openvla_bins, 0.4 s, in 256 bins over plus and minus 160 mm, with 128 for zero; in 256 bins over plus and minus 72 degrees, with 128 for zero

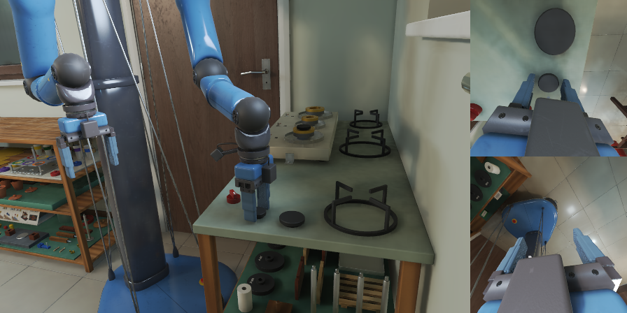R -343 22 798, 7 94 32, -73 27 -63, 94. L 51 123 766, 7 94 33, -53 31 -79, 53. Base. Camera 384, -7 -94 -32

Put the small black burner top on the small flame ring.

128 128 128 128 128 128 255 128 129 128 128 128 128 36 128 128 128
